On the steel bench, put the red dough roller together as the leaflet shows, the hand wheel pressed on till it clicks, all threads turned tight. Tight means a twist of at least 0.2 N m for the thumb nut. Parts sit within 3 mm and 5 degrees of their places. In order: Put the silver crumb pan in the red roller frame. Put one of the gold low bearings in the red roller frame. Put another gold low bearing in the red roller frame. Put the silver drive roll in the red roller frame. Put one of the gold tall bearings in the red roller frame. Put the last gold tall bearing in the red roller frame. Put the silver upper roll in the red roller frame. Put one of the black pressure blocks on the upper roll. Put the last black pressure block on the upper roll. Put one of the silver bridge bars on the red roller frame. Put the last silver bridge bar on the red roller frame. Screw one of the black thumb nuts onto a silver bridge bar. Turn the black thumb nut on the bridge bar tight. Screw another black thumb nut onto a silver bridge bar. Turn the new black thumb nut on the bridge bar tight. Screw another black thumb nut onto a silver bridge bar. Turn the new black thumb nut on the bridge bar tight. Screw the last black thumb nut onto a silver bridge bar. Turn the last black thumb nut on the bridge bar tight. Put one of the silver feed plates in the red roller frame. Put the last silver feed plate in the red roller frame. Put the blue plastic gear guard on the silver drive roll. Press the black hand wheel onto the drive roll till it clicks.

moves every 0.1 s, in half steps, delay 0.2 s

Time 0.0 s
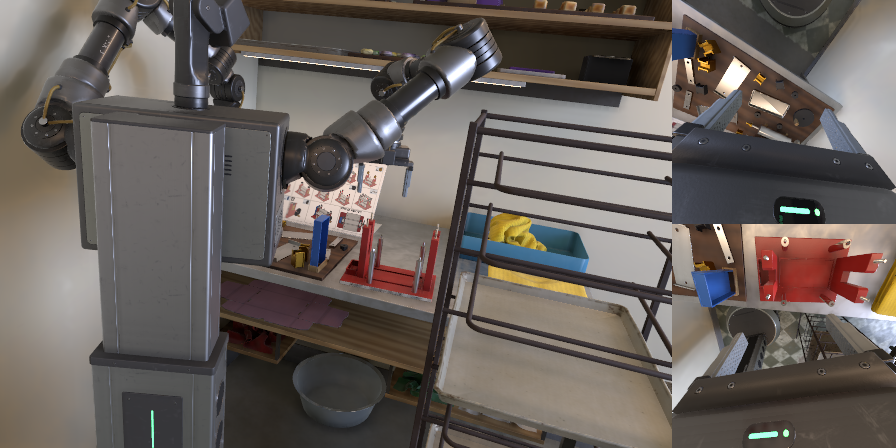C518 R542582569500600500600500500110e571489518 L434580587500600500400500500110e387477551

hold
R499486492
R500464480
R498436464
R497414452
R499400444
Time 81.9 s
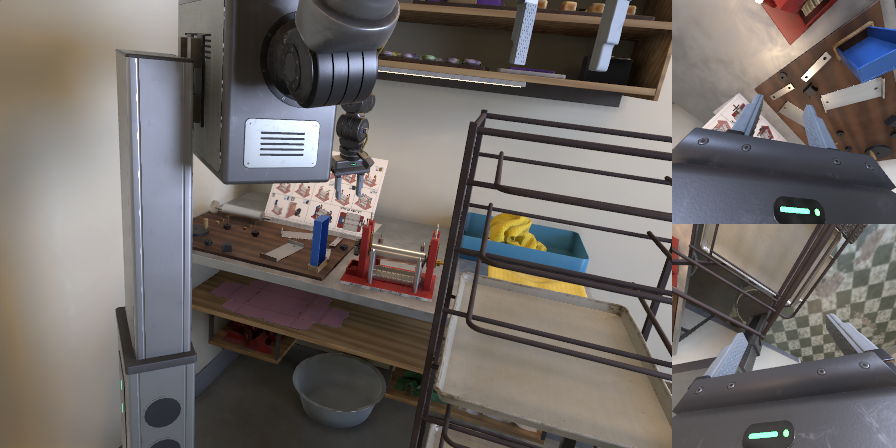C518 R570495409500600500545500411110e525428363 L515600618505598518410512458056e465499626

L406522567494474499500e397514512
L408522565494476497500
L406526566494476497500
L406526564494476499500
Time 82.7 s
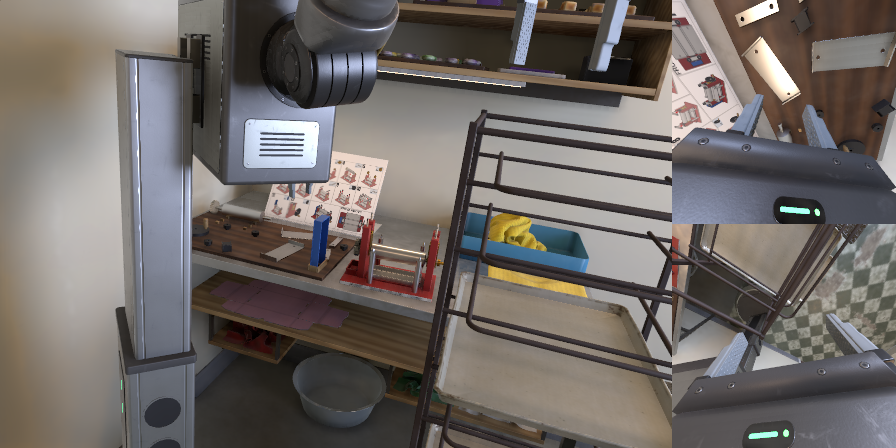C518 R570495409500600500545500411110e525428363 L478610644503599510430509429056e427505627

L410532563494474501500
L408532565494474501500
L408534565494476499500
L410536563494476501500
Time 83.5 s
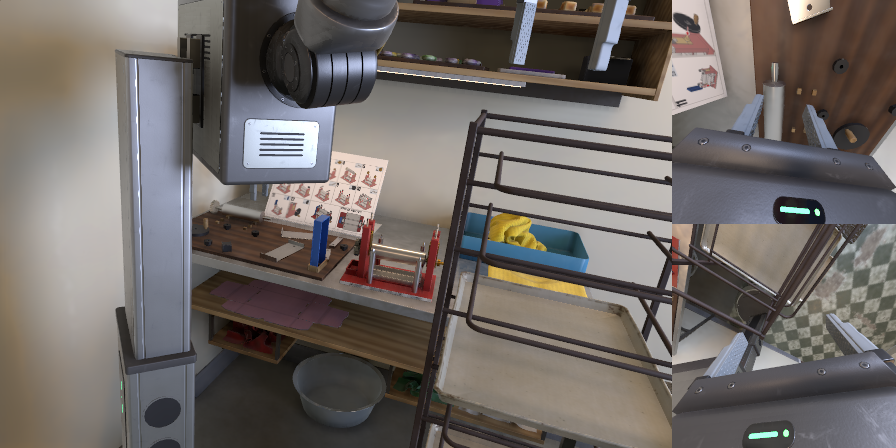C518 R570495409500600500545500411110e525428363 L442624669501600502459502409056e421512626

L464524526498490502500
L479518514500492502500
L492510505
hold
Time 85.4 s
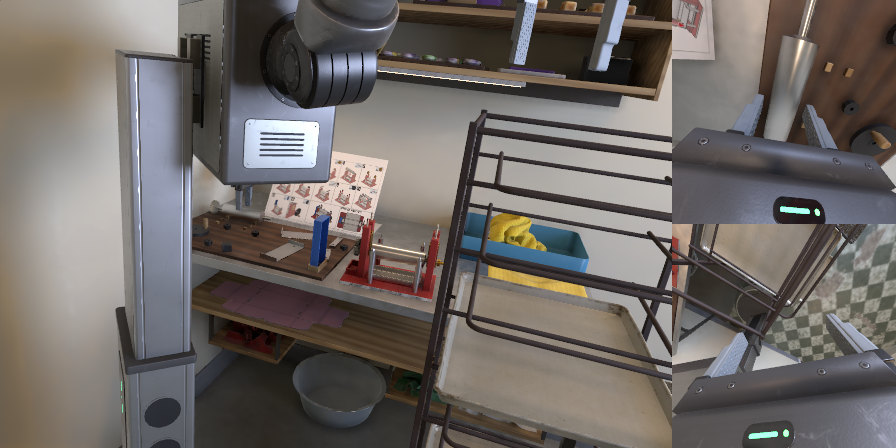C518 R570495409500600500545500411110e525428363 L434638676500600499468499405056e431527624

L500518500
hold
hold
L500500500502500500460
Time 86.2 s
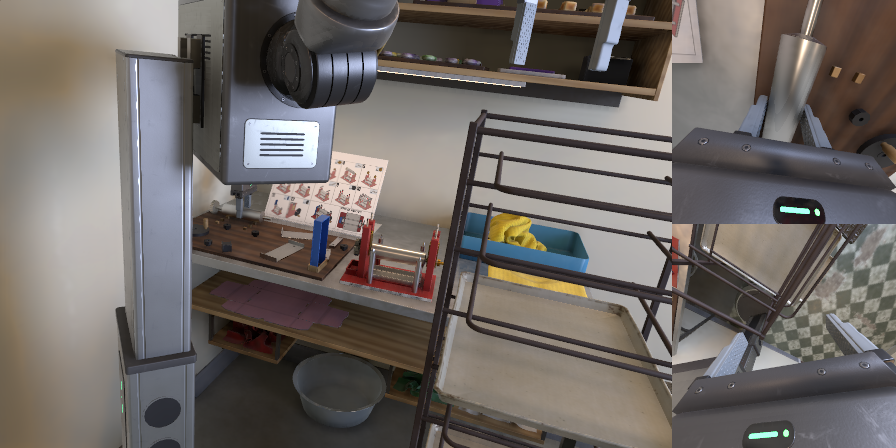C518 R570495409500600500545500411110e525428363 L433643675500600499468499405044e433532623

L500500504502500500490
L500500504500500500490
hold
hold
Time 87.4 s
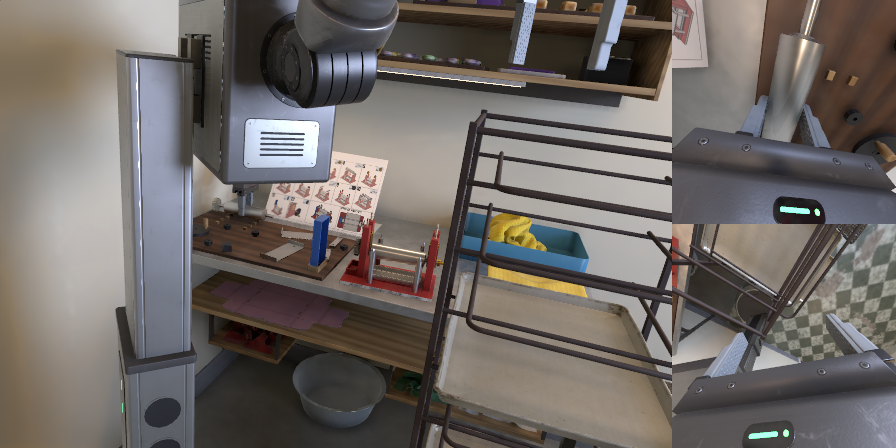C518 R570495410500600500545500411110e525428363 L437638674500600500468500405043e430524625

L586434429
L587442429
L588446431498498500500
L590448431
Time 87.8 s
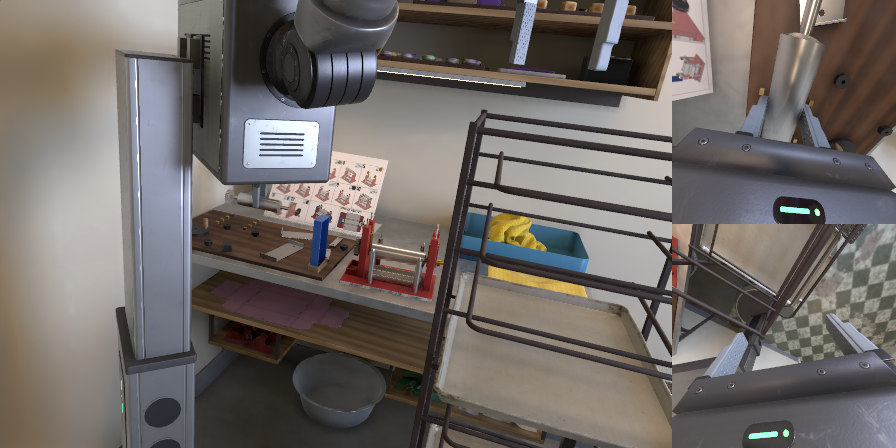C518 R570495409500600500545500411110e525428363 L455624659500600500469500405043e424512626

L590448431
L589448429e525482506
L589448427500498500500e539484508
L589450427e547486507
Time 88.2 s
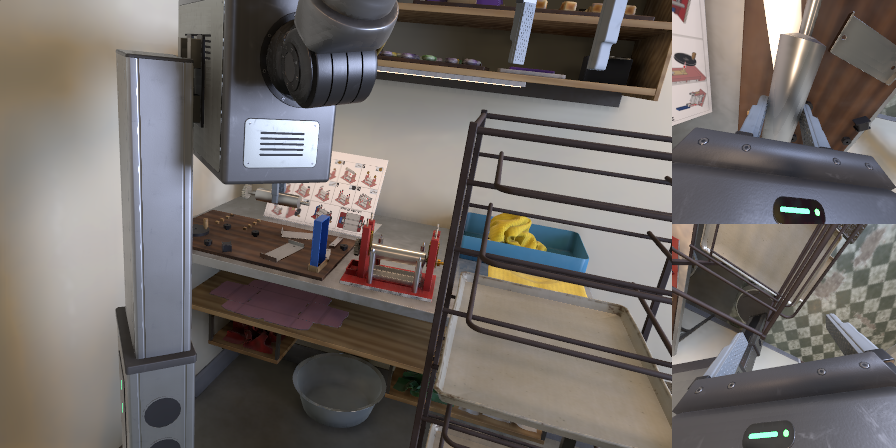C518 R570495410500600500545500411110e525428363 L473615646500600500470500405043e426509627

L589454429e555488507
L588456431e563488506
L589456429e569488503
L591456429500498498500e579488502
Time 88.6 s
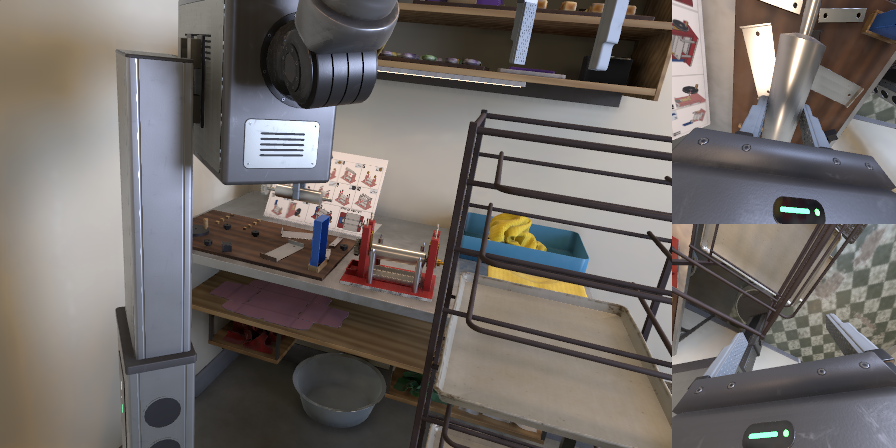C518 R570495410500600500545500411110e525428363 L488607634500600500471500404043e437506628

L591458427e582488498
Re500500498 L589460427e590488493
L591462427500500500500e595484489
L591466425
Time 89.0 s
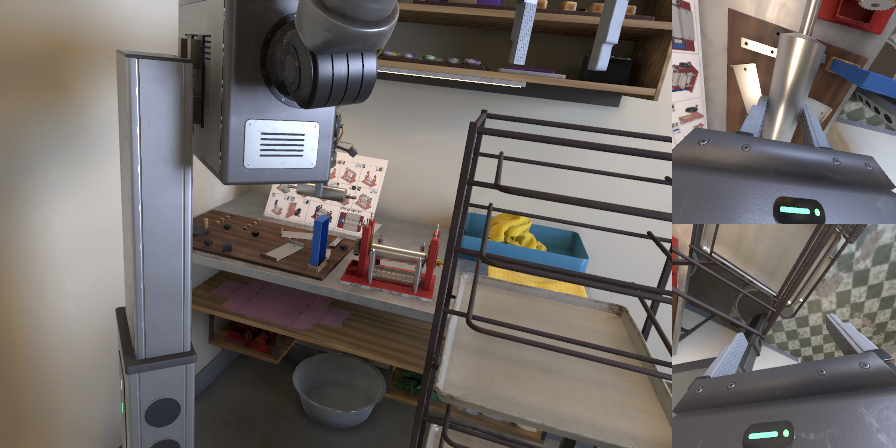C518 R570495410500600500545500411110e525428363 L509599618500600500472500404043e452504628

L591466427500498500500
L591470427
L593472425e605470464
L593478425e608468453
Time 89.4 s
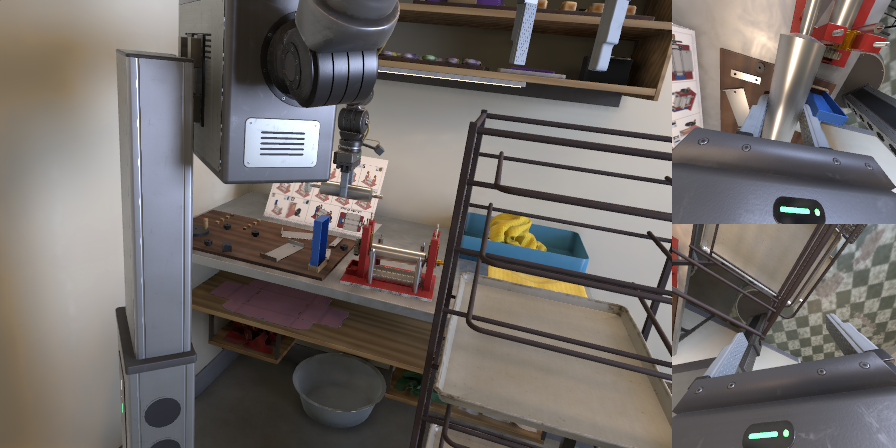C518 R570495410500600500545500411110e525428363 L525594606500600500473500404043e472502624

L593482427
L593492425500498500500
L591500425
L584520431
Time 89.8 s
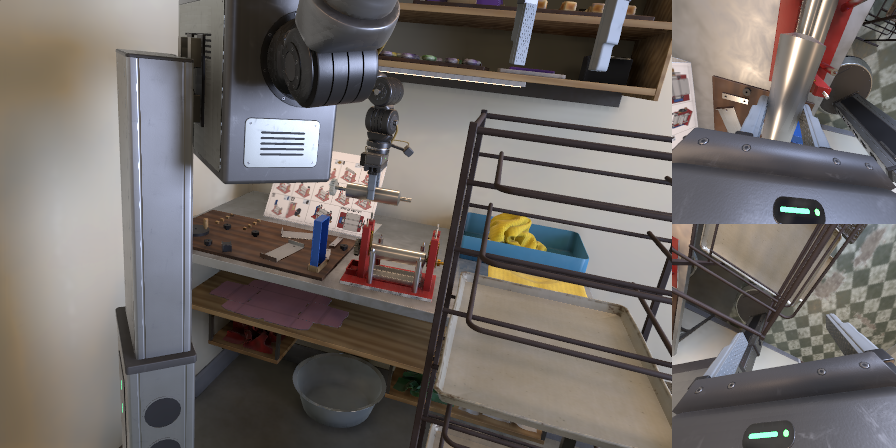C518 R570495409500600500545500411110e525428363 L546592589500600500474500403043e493499614

L576536438
L556552454
L533558473
L513558489
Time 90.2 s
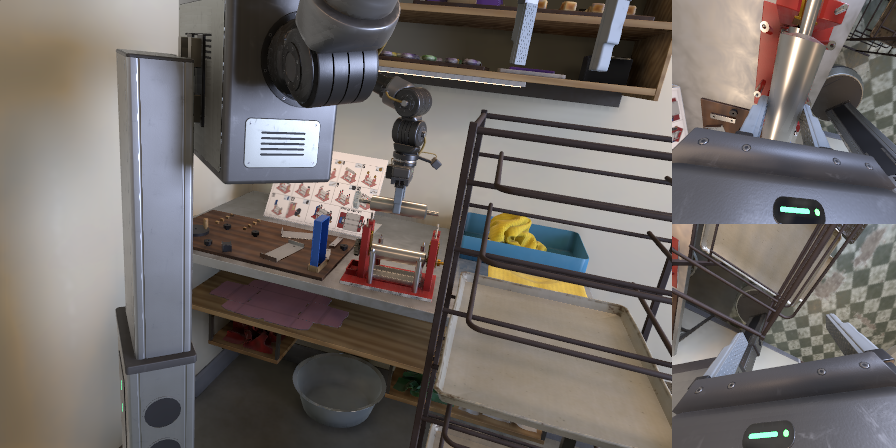C518 R570495409500600500545500411110e525428363 L559599579500600500474500403043e509504602

L502548498
L498534502
L496520502502498500500
L498506500
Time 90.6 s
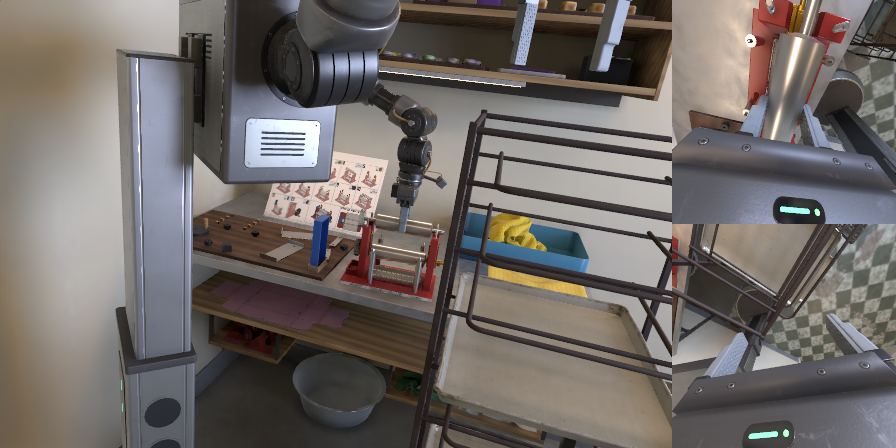C518 R570495410500600500545500411110e525428363 L561610577500600500474500403043e512512598

hold
hold
hold
hold
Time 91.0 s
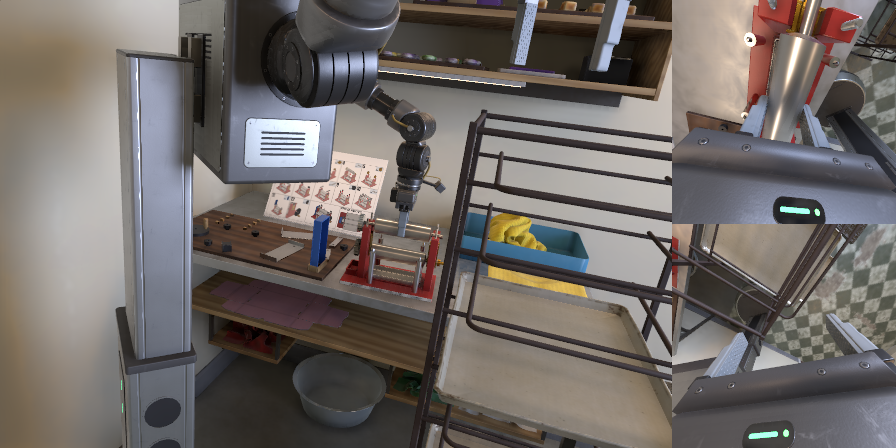C518 R570495409500600500545500411110e525428363 L561611577500600500475500403043e512513598

hold
hold
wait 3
L498494498
hold
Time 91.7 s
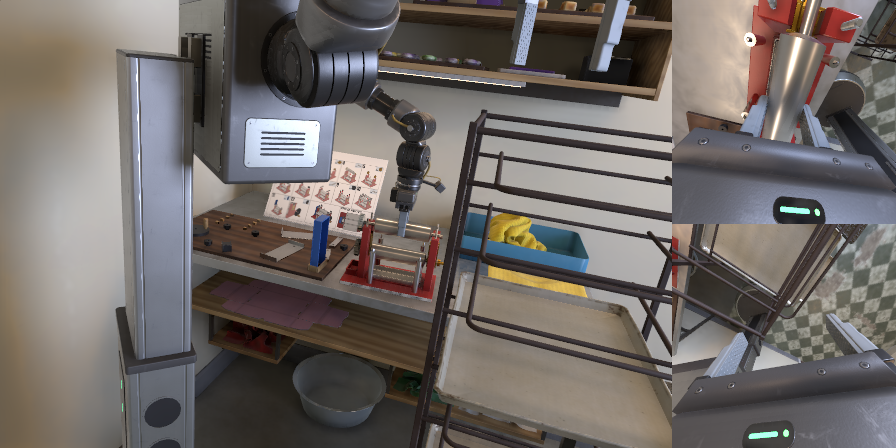C518 R570495410500600500545500411110e525428363 L561611577500600500475500403043e512513598

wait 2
L498508498
L496520500
L496524500
L498518502
L500516498
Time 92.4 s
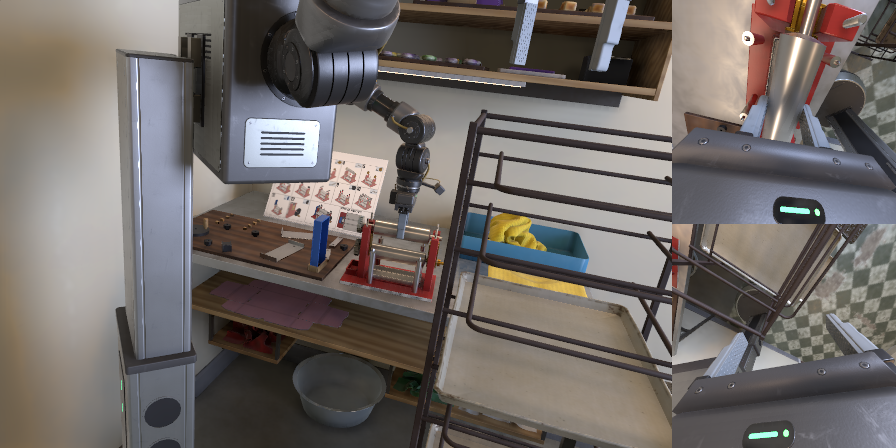C518 R570495409500600500545500411110e525428363 L560614577500600500475500403043e512515598

L498514498
L500506498
hold
hold
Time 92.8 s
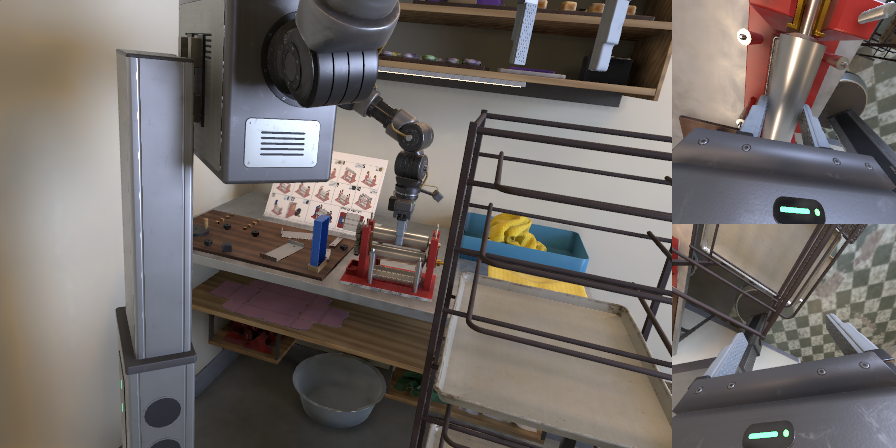C518 R570495410500600500545500411110e525428363 L560618578500600500475500403043e512518597

hold
L498498498498500500511
hold
L498498500500500500500
hold
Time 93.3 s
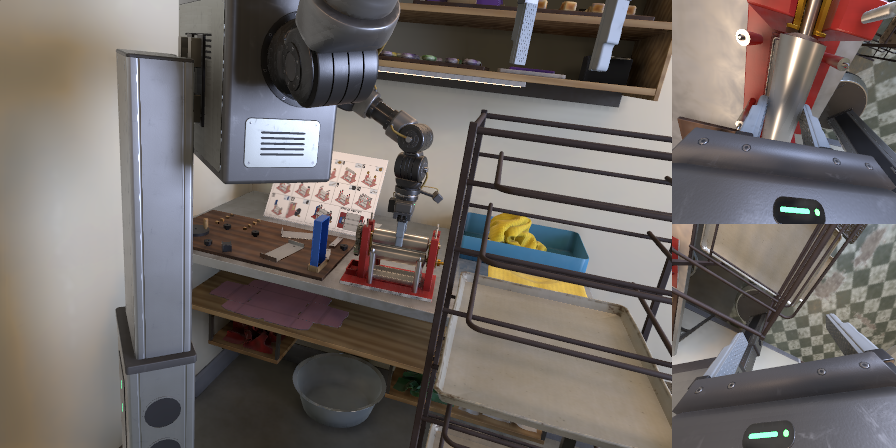C518 R570495409500600500545500411110e525428363 L561618577500600500475500403054e512518597

L498488500500496500500
L498464500500492500500
L489436509500480500500
L472416521500462500500
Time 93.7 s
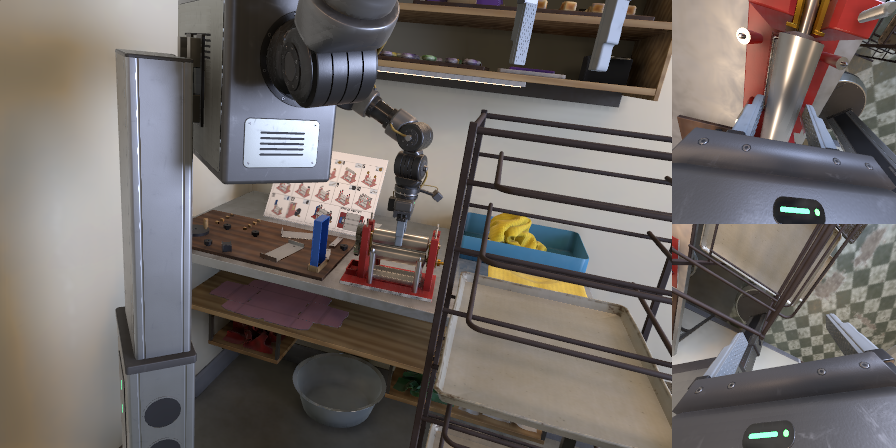C518 R570495409500600500545500411110e525428363 L560614577500600500479500402054e511516598

L449416537500448500487e451446555
L431430553500442500500e430456565
L418452564498442502500e422464566
L411472571498442502500e412472563
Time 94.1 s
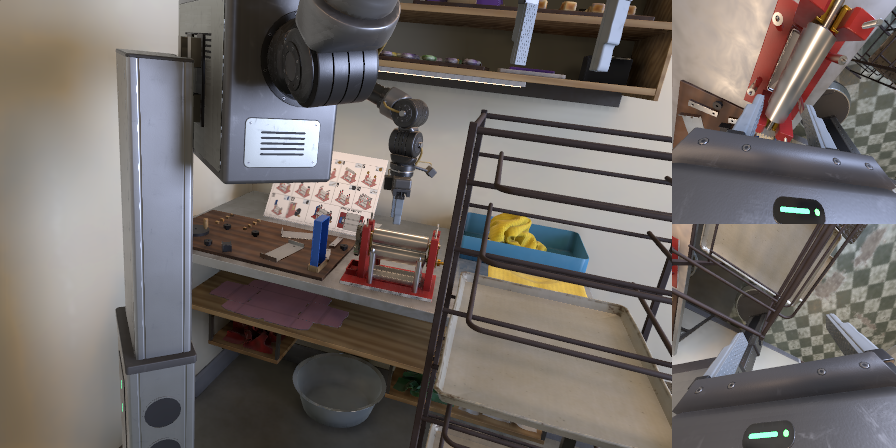C518 R570496409500600500545500411110e525428363 L550599585501600501513500401042e502506608

L409490571498442502500e407478555
L407506571500442500500
L406518569500442500500
L408528569500442500500
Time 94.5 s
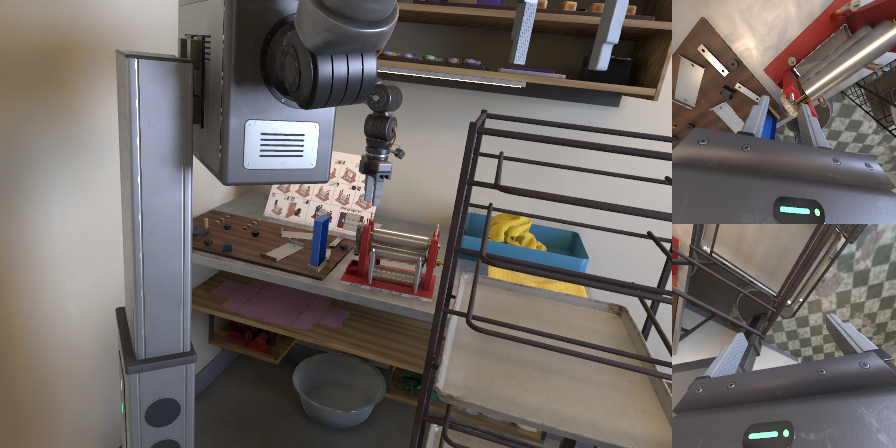C518 R570495410500600500545500411110e525428363 L534597598500600500546500411041e483503620

L414542567500442502500
L418556564500442502500
L425566558500442500500
L433578553500442500500
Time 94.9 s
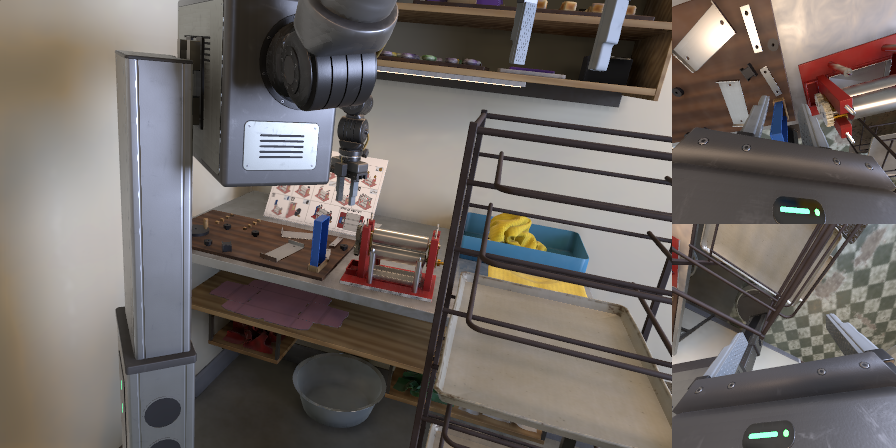C518 R570495409500600500545500411110e525428363 L517605611500600500577500437041e465508626

L444588544500444500500
L455592535500446500500
L468588523500452500500
L481580514500458500500
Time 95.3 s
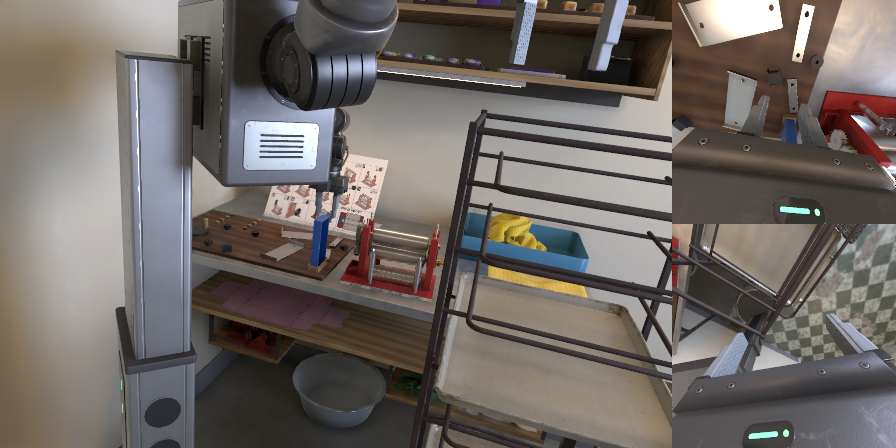C518 R570495409500600500545500411110e525428363 L504624620499600500597500475041e456517627

L493562507502470500500
L498540502502480498500
L500522500500488498500
hold
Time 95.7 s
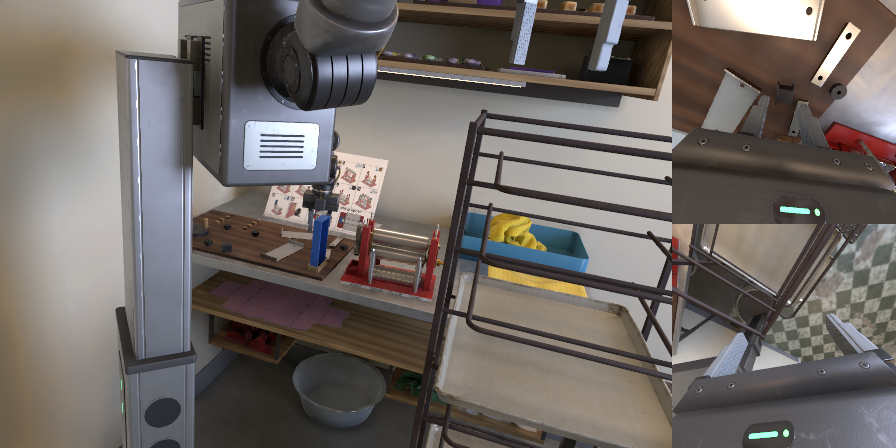C518 R570495410500600500545500411110e525428363 L502635622500600500600500494041e456525625

hold
hold
hold
hold
hold
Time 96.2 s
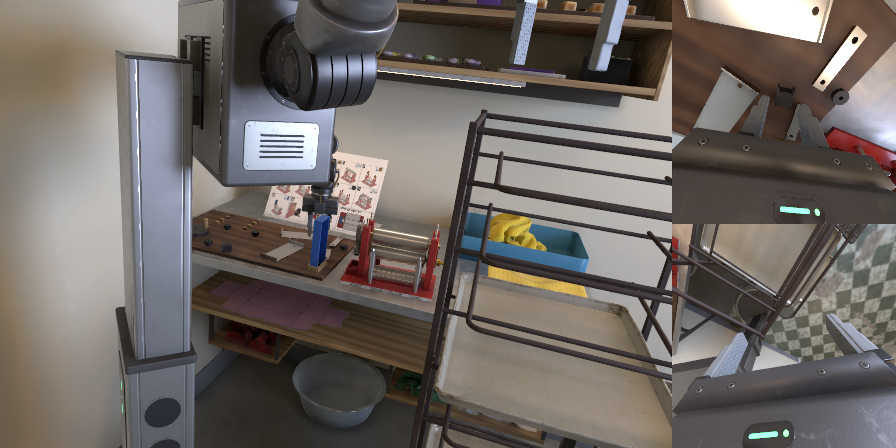C518 R570495409500600500545500411110e525428363 L502636622500600500600500496041e456526625

L500514498
L500528496502500500500
L500534496
L500528498
L500516500
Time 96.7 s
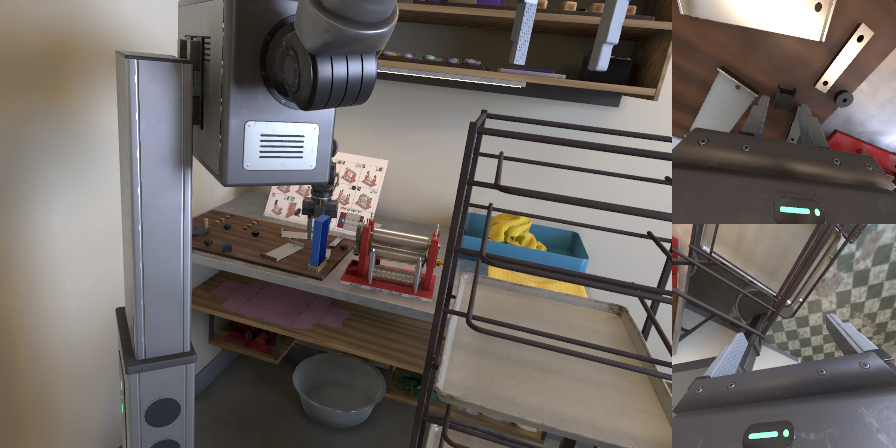C518 R570495409500600500545500411110e525428363 L502640621500600500600500496041e458528624

hold
hold
L500500500500500500460
L500500500500500500460
L500500500500500500460
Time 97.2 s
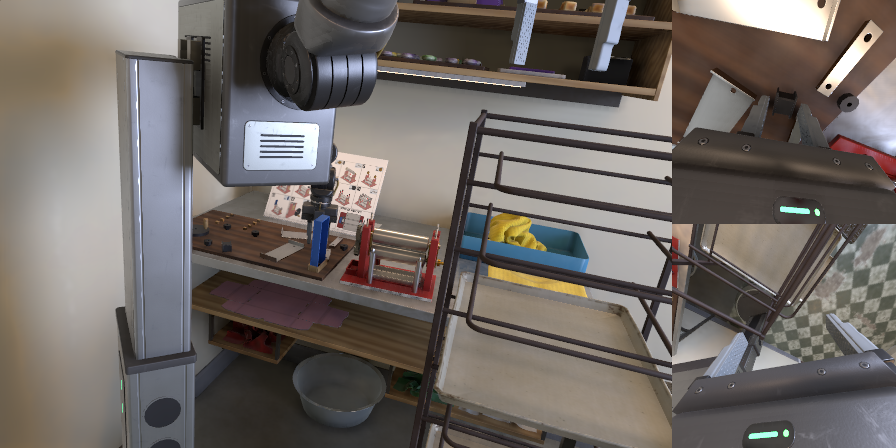C518 R570495409500600500545500411110e525428363 L502642621500600500600500496041e458530623

hold
hold
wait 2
L500500500500500500473
hold
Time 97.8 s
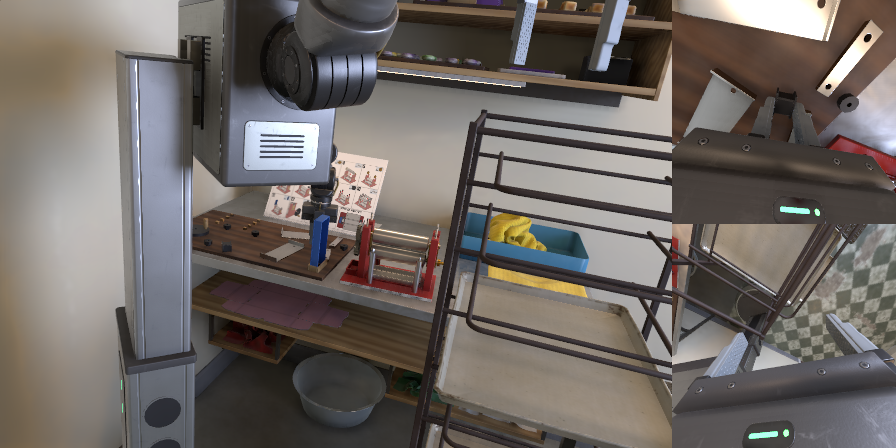C518 R570495409500600500545500411110e525428363 L502642621500600500600500496026e458530623

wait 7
L502476500
L502450498500502500500
L508418497500504500500
L511402491500506502500e491444513
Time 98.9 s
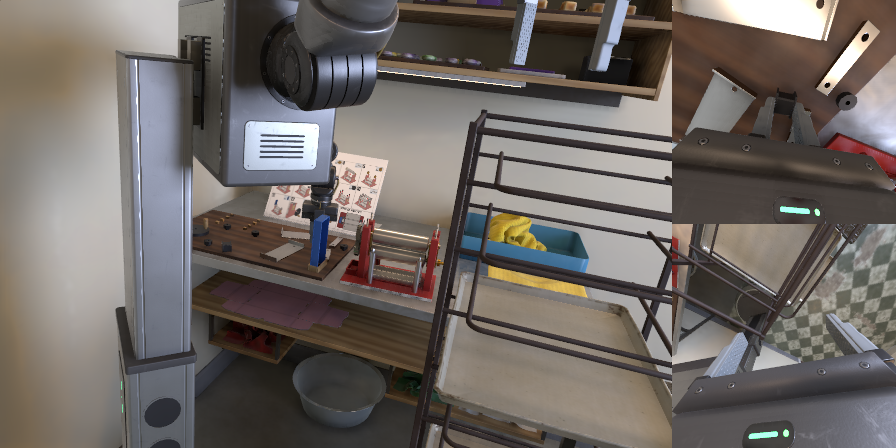C518 R570495410500600500545500411110e525428363 L503636621500600501600500495026e457527624

L523392486500506502500e503438512
L534394477498506502500
L547402469
L559408464498504500500
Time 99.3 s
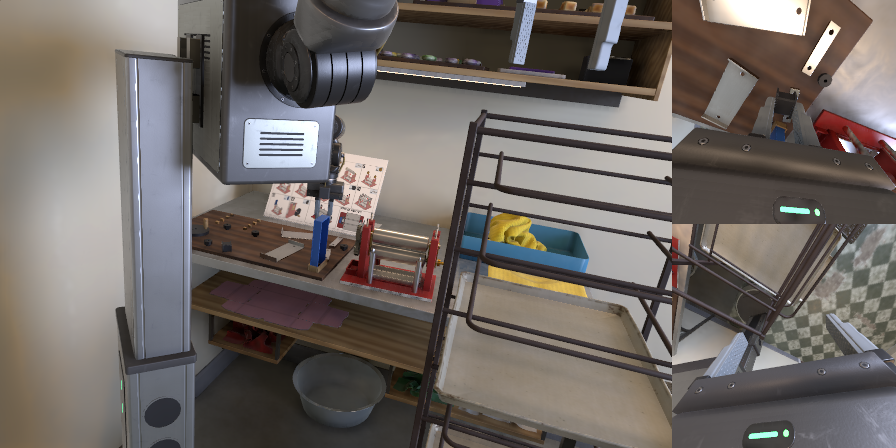C518 R570495409500600500545500411110e525428363 L508615618500600500600500491026e456516627

L568418457500506500500
L574428453500506500500e575460485
Re502498498 L583440448500506502500e590450477
Re500502500 L587450445500506502500e597444468
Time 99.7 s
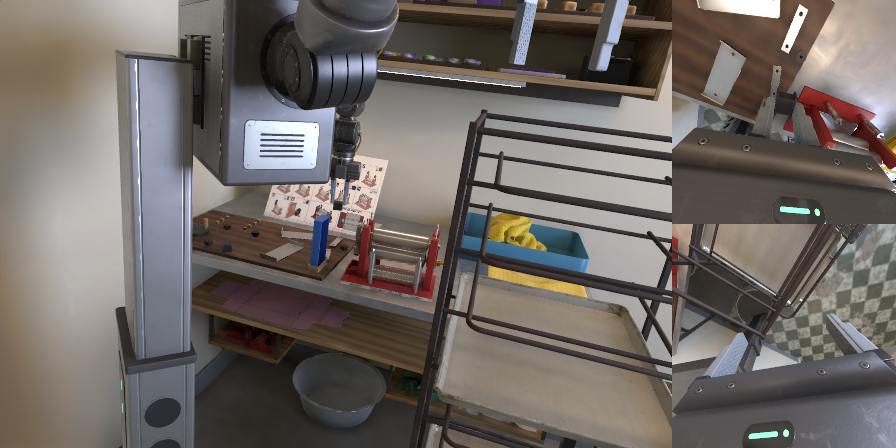C518 R570495410500600500545500411110e525428363 L522599609500600500599500488026e466508626

L591460443500506500500e597452462
L593464443500506500500e594454457
L595474442500506500500e595468448
L595480440500506500500e593482443
